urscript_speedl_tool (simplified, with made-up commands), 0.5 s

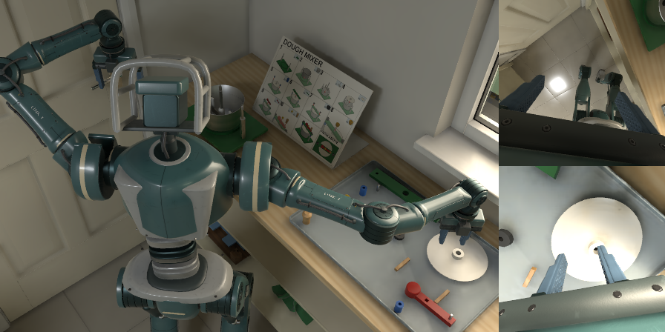R 578 1314 945, 1 100 -1, 100 -1 -9, 48. L -388 1026 1307, 0 100 0, 100 0 -10, 110. Base. Camera 2203, -1 73 69, 100 1 0

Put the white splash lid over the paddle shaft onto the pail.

right: speedl(in_tool([-0.031, 0.044, 0.031, 0.00, 0.00, 0.00]), a=5)
right: rq_move(143)
left: speedl(in_tool([0.000, 0.000, 0.000, 0.00, 0.00, 0.00]), a=5)
left: rq_move(0)
set_base([0.000, 0.000, 0.000])
